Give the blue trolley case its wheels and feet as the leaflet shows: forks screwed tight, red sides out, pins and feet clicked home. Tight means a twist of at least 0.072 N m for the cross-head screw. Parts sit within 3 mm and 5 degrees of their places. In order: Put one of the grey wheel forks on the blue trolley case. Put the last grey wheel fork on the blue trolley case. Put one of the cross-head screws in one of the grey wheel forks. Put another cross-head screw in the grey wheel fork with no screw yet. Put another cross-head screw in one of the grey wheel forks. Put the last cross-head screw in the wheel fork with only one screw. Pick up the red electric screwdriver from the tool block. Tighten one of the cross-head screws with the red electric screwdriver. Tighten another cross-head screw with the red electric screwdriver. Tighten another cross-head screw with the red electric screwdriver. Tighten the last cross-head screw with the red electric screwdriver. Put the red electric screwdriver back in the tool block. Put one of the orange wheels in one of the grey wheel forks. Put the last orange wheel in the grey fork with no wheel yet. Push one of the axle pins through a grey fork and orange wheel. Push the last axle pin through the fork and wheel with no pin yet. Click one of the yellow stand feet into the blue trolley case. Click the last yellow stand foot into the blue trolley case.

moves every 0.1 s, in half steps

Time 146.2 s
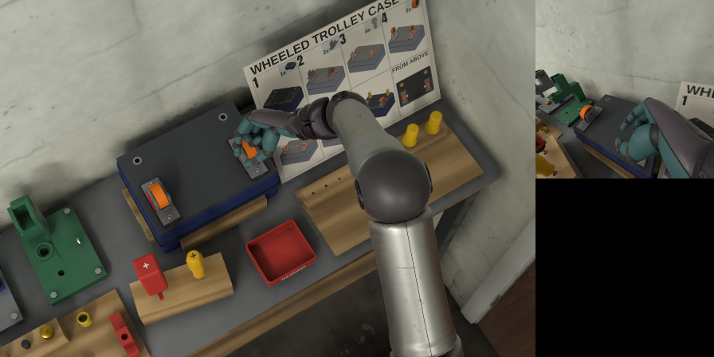C566 R484839415448574457436500577006t516531623i516561624m506544573r490540565l479539559e538742354

R632528535503480495500i499507502l500500501
R632532535505480496500r500500502
R630536534505480496500
R628540533504480497500t500499500
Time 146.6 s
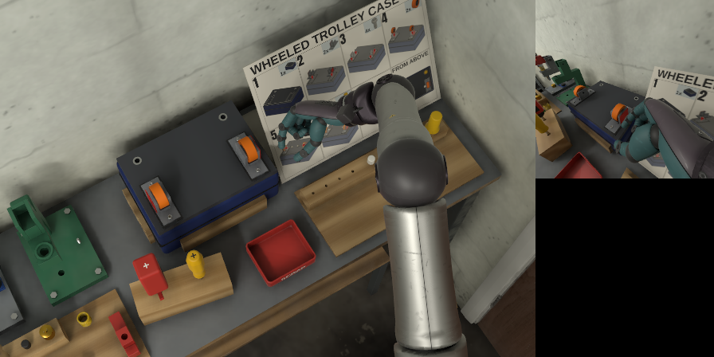C566 R509846422457577453426500568014t515527625i515567626m507544575r490540566l479539560e545750362

R625544534505482496500e558566549
R625548534505482496500e561572546
R624552533505482496500
R620560531504482497500
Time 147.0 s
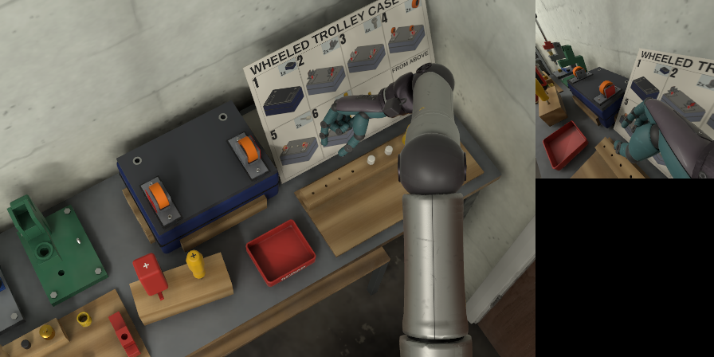C566 R531854428464579451419500559014t515526625i515567626m507544575r490540566l479539560e555762370

R614568530504484497500
R600576526504486497500
R582580521504490497500
R553570512503492499500
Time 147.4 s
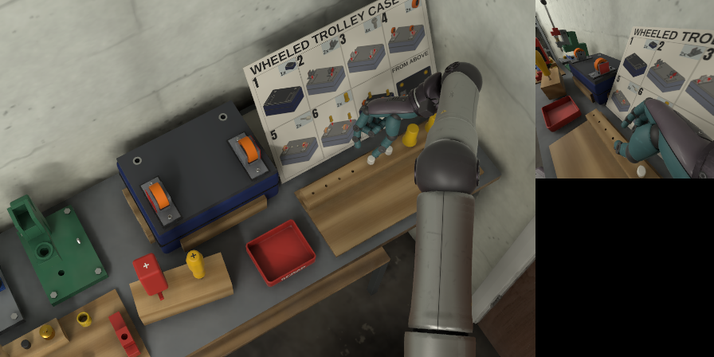C566 R548868433469581450415500552014t515526625i515567626m507544575r490540566l479539560e565779376

R531554506
R511530501
R503514499
hold
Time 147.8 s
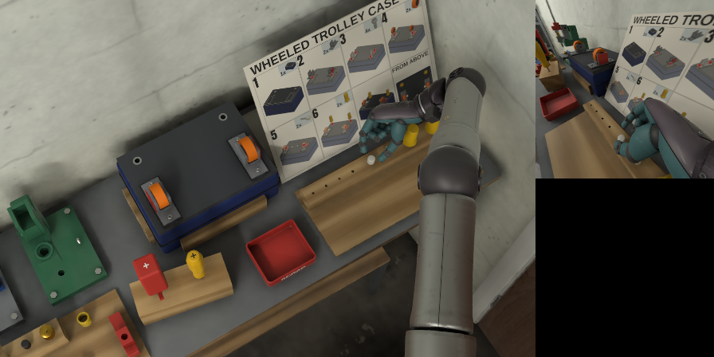C566 R551873434469581449414500551014t515526625i515567626m507544575r490540566l479539560e568787378

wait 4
R498498499
hold
hold
R497512496501498498500
R497524496
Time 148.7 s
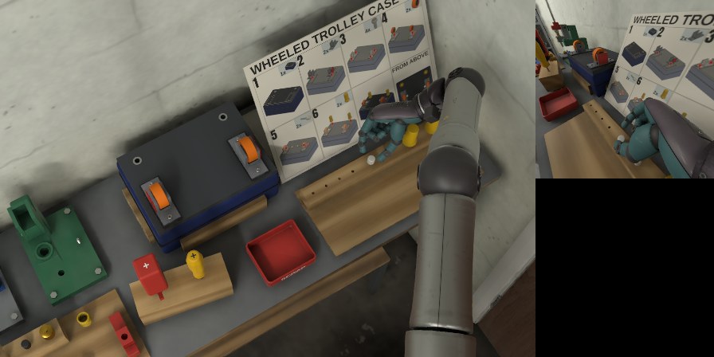C566 R550874434470581450414500551014t515526625i515567626m507544575r490540566l479539560e567787378

R497532496
R498528499
hold
R501506498
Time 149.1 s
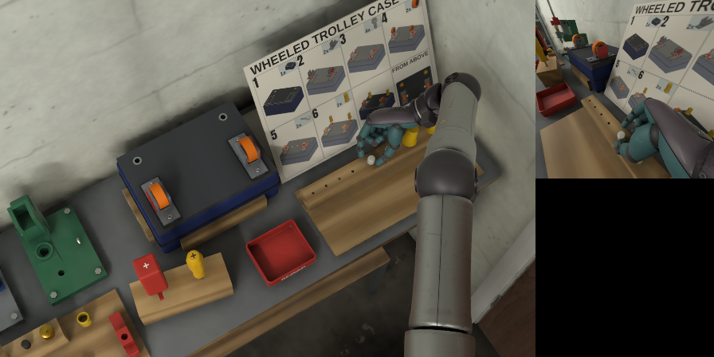C566 R550879434471581449414500550014t515526625i515567626m507544575r490540566l479539560e567791378

hold
hold
hold
Rt500506500i500494500
hold
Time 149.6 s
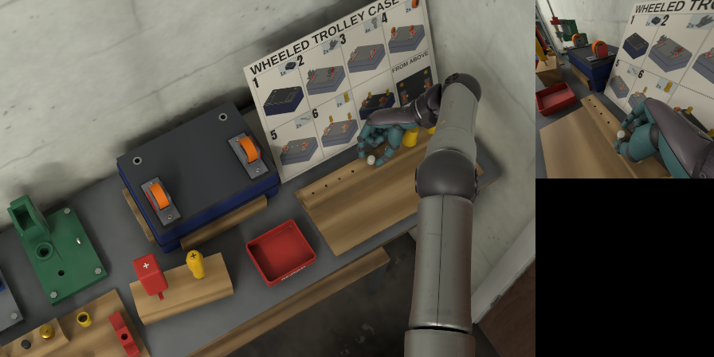C566 R550879434471581450414500551011t515529625i515565626m507544575r490540566l479539560e567791378

Rt500506500i500493500
Rt500506500i501493500
Rt500501500i501493500
Rt500502499i501496499
